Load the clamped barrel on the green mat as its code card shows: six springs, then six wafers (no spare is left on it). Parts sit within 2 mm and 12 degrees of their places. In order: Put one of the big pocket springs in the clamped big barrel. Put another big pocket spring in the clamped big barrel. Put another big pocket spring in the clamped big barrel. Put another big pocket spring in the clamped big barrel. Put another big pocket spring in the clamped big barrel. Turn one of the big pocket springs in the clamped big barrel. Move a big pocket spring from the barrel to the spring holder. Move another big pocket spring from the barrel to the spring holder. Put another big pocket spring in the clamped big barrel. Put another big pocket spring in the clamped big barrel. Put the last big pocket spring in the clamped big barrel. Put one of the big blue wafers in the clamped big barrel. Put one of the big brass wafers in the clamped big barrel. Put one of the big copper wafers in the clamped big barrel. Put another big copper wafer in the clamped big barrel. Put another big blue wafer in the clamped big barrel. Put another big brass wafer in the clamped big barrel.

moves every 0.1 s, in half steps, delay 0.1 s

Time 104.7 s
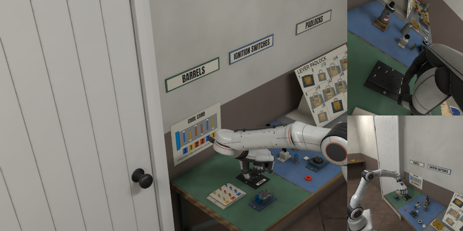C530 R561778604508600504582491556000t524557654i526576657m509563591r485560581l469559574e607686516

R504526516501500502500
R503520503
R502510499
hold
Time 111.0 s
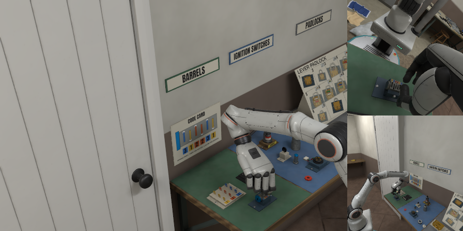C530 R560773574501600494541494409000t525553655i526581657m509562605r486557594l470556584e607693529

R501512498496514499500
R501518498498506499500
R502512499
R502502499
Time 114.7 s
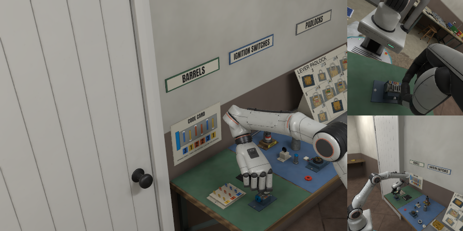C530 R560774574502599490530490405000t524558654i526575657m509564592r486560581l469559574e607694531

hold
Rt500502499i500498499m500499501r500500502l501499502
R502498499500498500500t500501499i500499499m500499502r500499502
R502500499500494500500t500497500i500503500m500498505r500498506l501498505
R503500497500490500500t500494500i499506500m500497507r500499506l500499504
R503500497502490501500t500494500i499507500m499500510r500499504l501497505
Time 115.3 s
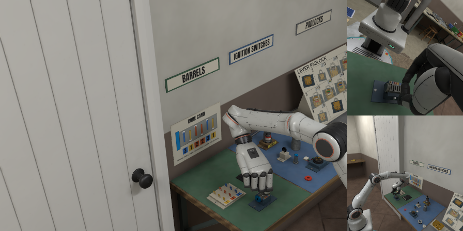C530 R560774574502599490533490406000t524556654i526577657m510562596r486558586l469557577e607694531

R504500499501490502500r500500503l501498504
R504500499499490502500m499502505r500500503l501499504
R505502497500490500500r500500503
R503502497502490501500m500500502r500500503l500500502
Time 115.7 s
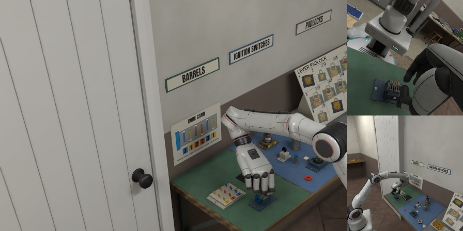C530 R560774573502600491539491408000t524551654i525584657m509562604r486558590l470555582e607694530

R503500497502490501500m500500501l500500502
R502500499502490501500r500499502
R504500499502490501500
R505500497500488500500
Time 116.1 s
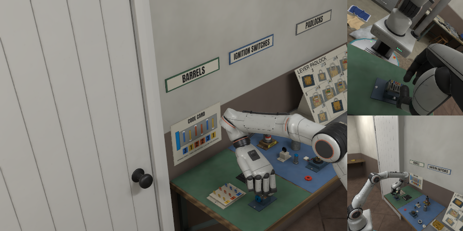C530 R561775573502600492546492412000t524551654i525584657m509561605r486558593l469555585e606694529

R505500497500488500500i501499500
R502502499502490501500
R502502499502490501500
R505502497500490500500
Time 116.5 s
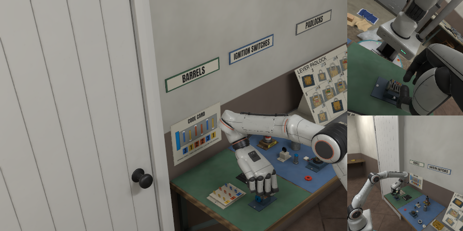C530 R561775573503600493553493416000t524551654i526583657m509562605r486557594l469555585e606693528

R505502497500490500500i499500500
R503504497502492501500
R502506499502494501500
R502508499
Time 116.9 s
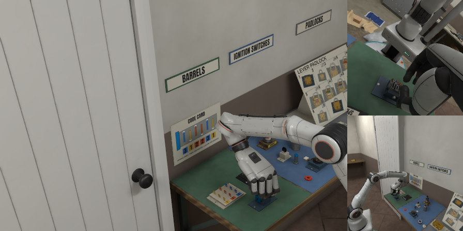C530 R561777572503600494560493420000t524551654i526583657m509562605r486557594l469555585e605693526

R502506499
R502504499
R502502499
hold
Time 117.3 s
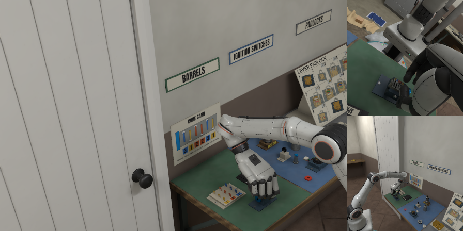C530 R561778572503600494560493421000t524551654i526583657m509562605r486557594l469555585e605693526

hold
Rt500502501i500498500
Rt501504501i501495500
Rt500504500
Rt500504500i501495500
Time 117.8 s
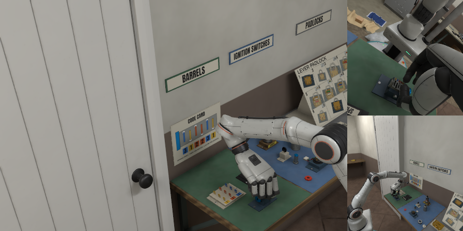C530 R561778572503600494560494421000t524554655i526580657m509562605r486557594l469555585e605693527

Rt500504500i501495500
Ri500496500
Rt500500499i499499499
Rt500502498i500497498m500500498r500500498l501501498
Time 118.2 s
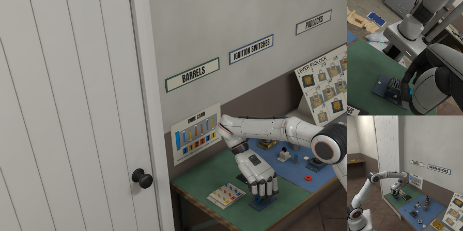C530 R561778572503600494560494421000t524557655i527576658m509562605r486557594l469555585e605693527

Rt501504498i501495497m500499495r500500496l501501496
Rr500500496
Rm500500495r500500496l501501496
Rm500500495r500500496l501501496
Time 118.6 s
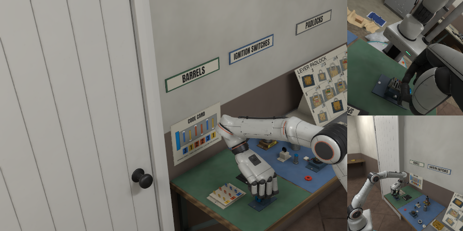C530 R561778572503600494560494421000t524557655i527575657m509561601r486557590l470556581e605693527

R502498501i500496498r500500496
R502496501m500500496r500501496l500501497
R502494499m500501496r500501496l500501497
R502492499
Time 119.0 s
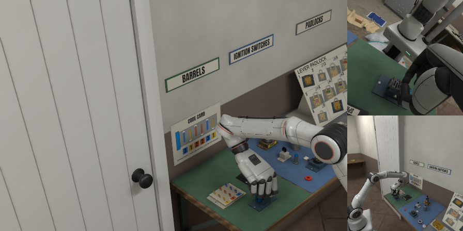C530 R561778573503600494560493421000t524557655i526575657m509561595r486558585l470557577e605693527

R502490499m500501497r499502498l500501498
R502488501
R502482501
R502480499
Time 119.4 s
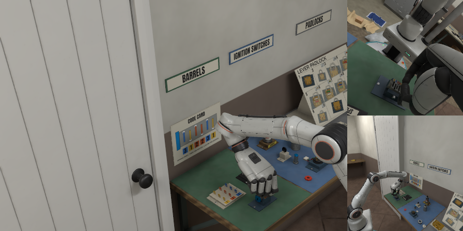C530 R561776573503600494560494421000t524557655i526575657m509563591r486559582l469559574e605693526

R502486499
hold
hold
hold
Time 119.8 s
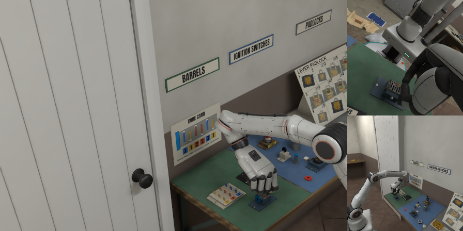C530 R561774573503600494560494421000t524557655i526575657m509563591r486559582l469559574e605692526

R504496499501494502500
R506494500505488506500
R506490500508482509500
R508490500510478509500
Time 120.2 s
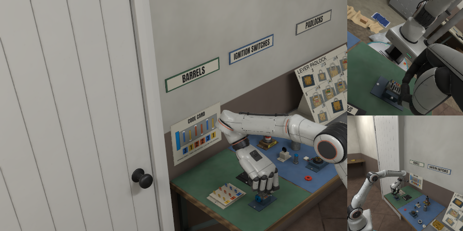C530 R562773573501600497565497424000t524557655i526575657m509563591r486559582l469559574e606691525

R510488501511474512500
R510488501511472512500
R508490502508474509500
R505494504505474506500
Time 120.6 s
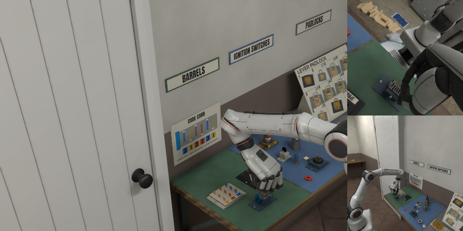C530 R563771574492600504579509439000t524557655i526575657m509563591r486559582l469559574e611685517

R505496506503472503500
R504496507501470502500
R503498509502468501500
R501496511502466501500
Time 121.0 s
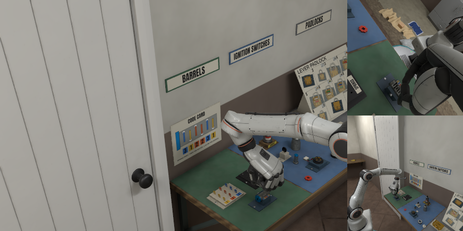C530 R563771575489599503590512458000t524557655i526575657m509563591r486559582l469559574e613683514

R501496511499462502500
R503498511499462502500
R503498511502464501500
R501496511502464501500
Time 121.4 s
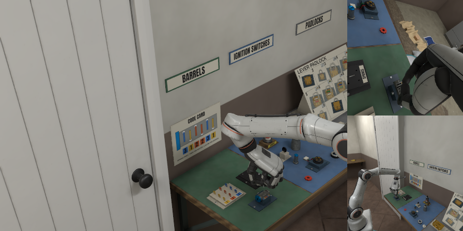C530 R563771578487599500598513485000t524557655i526575657m509563591r486559582l469559574e614682511

R502498509501464502500
R502498509501462502500
R503496509502462501500
R501496511502464501500
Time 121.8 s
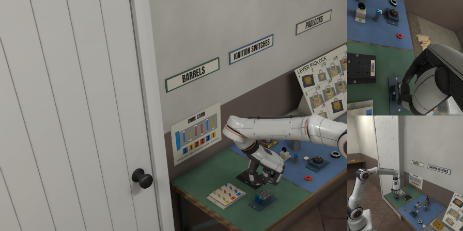C530 R563770580487599497598514514000t524557655i526575657m509563591r486559582l469559574e617680508

R501498511501464502500
R501498511501464502500
R503498511502466501500
R501498511504468499500
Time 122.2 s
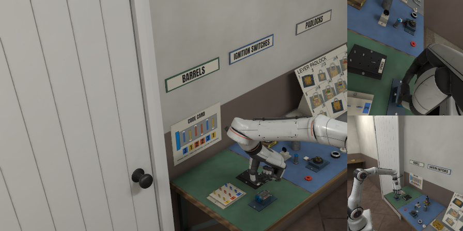C530 R563770582487599493590514541000t524557655i526575657m509563591r486559582l469559574e621678505

R498500512504466499500
R500500513505464497500
R500500515505464497500
R498500514506464500500
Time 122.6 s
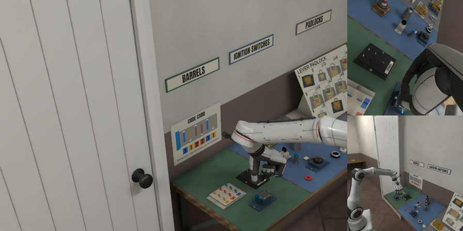C530 R563771586491599493574511566000t524557655i526575657m509563591r486559582l469559574e625676501

R500500513506464500500
R500498513507464498500
R500500513505464497500
R500500513504464499500
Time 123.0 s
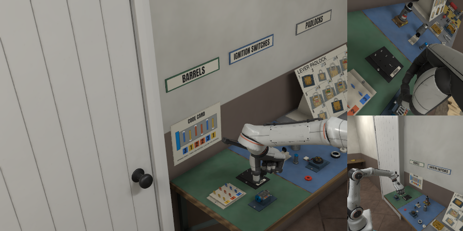C530 R562771589495600494556508583000t524557655i526575657m509563591r486559582l469559574e628675499

R500500515504464499500
R498500512506464500500
R498500512506464500500
R500500513504464499500
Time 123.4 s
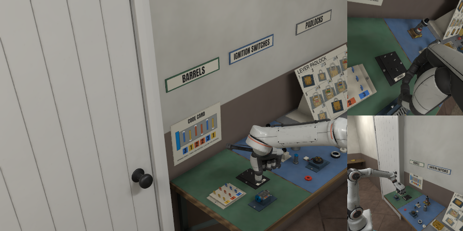C530 R562772592498600497527504596000t524557655i526575657m509563591r486559582l469559574e633674495

R500500513504464499500
R498502512506464500500
R498502512506466502500
R500506513506466502500
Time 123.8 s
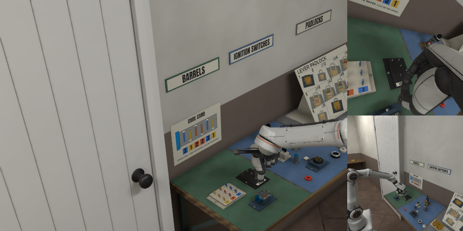C530 R561772595500600500499500600000t524557655i526575657m509563591r486560582l469559574e636674493

R500508513505466504500
R498508512503466503500
R498508514503464503500
R500510515505464504500
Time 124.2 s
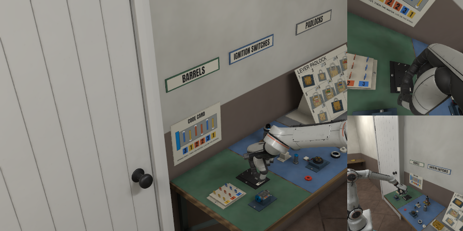C530 R561774599499600502472497596000t524557655i526575657m509563591r486560582l469559574e638673493

R500510513505466506500
R500506513503470505500
R500506513503474503500
R501506511503476503500
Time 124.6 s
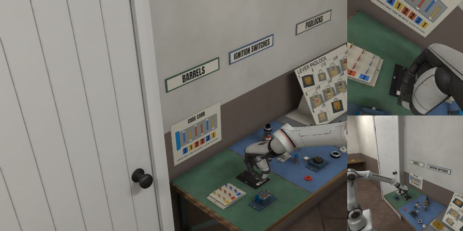C530 R560776601497600505452494588000t524557655i526575657m509563591r486560582l469559574e638674494

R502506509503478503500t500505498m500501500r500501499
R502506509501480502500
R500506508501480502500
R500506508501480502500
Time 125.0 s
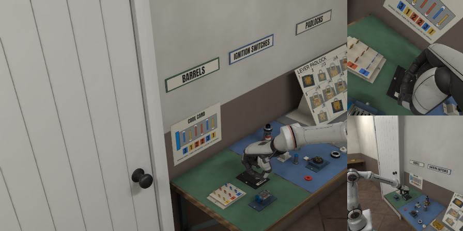C530 R560778603495600506438492578000t524558654i526575657m509563591r486560582l469559574e637674496

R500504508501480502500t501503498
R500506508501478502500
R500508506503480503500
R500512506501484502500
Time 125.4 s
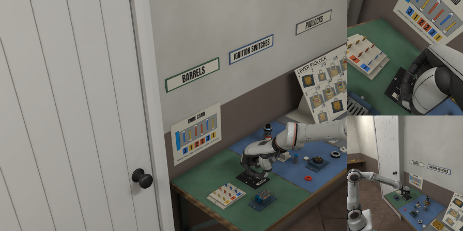C530 R559779605493600506426490567000t524558654i526575657m509563591r486560582l469559574e636674500

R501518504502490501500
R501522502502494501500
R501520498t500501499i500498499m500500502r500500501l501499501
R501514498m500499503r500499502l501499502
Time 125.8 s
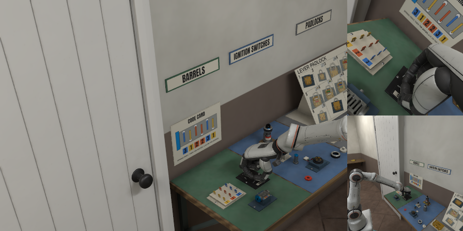C530 R559784607492599507422489561000t524558654i526575657m509563591r486560582l469559574e635675504

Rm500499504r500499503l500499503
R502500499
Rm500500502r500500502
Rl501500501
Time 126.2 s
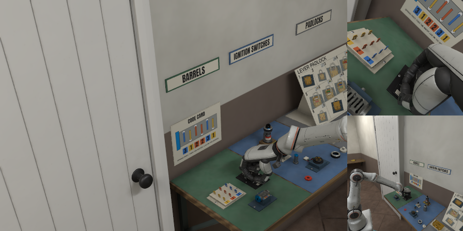C530 R559785606492599507422489561000t524557654i526575657m509562595r486559585l469557577e634675504

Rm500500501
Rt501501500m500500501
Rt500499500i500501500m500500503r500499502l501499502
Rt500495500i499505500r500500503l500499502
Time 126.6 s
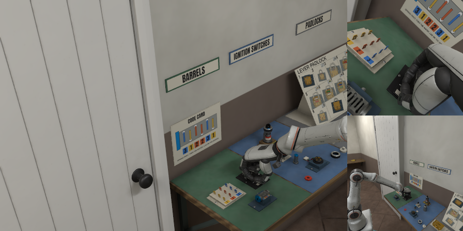C530 R559785606492599507422489561000t524557654i526575657m509562597r486559586l470557578e634675504

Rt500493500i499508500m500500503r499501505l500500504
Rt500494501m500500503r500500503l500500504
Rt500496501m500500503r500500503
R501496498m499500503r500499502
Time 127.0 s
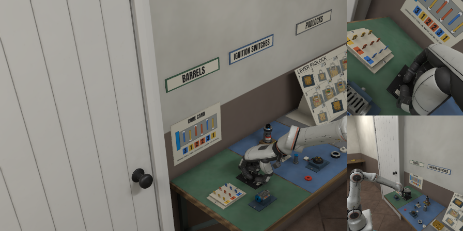C530 R559785606492599507422489561000t524551654i526583657m509562600r486559591l469556583e634675504

R502484501t501500500m499500503l501499501
R503470505i500501500m500500503r500499501l501499501
R504468522501496502500m500500503r500499501l501499501
R503474539503492505500r500499501
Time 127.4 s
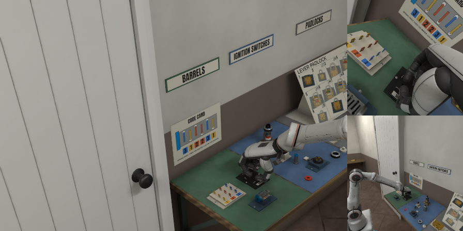C530 R559780608491599508421488560002t525550654i525584657m509561604r486558593l470555584e635675504

R505486554504490507500r500499501
R506496558504490507500t499500500
R504510541502492507500
R502518515
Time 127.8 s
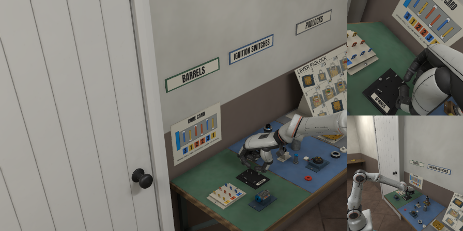C530 R560779619486599509418484555002t524550654i525585657m509561605r486557594l470555585e633677511

R502514501
hold
hold
R501498498502500501500
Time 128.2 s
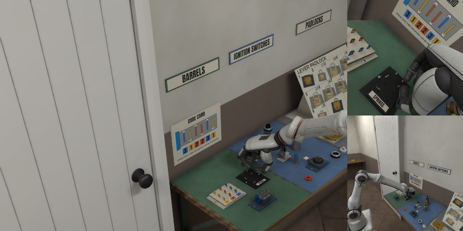C530 R560782620485598509418482554002t524550654i526585657m509561605r486557594l470555585e633678514

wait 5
R501498498
hold
hold
hold
R499500496
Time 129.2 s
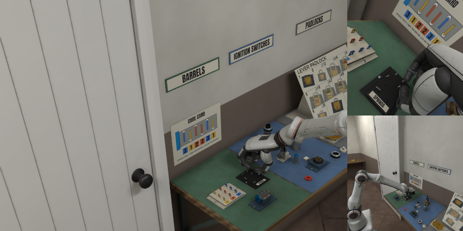C530 R559782620485598510418482554002t524550654i526585657m509561605r486557594l470555585e633678514

R497504495
R498506493
R498508493
R498506493
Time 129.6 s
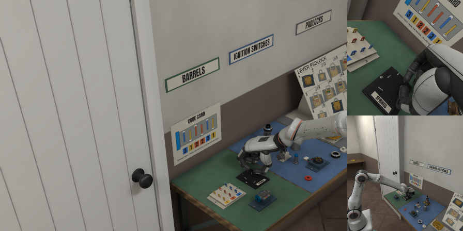C530 R559783619485598510418482554002t524550654i526585657m509561605r486557594l470555585e633678514

R498506493
hold
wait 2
Rt500505500i500496500
hold
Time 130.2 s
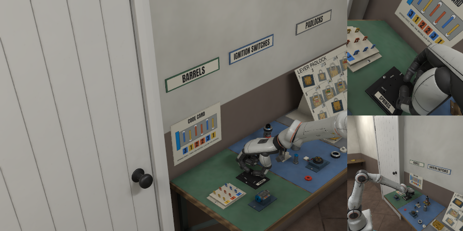C530 R558784618485598510418482554002t524550654i526585657m509561605r486557594l470555585e632678514

Ri500495500
Rt500503500i501495500
Rt500503500
Rt500503500i501495499
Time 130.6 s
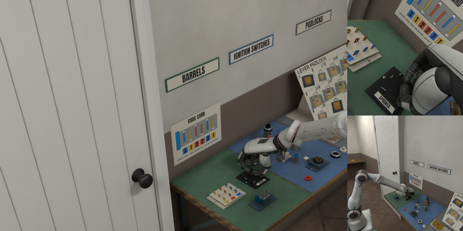C530 R558784618485598510418482554000t524555655i526580657m509561605r486557594l470555585e632678514

Rt500504500
Rt500501499i500498499m500500499r500500499l500501499
Ri500498499m500500496r500500496l500501497
Rt500502499i500497499m500500495l501500496
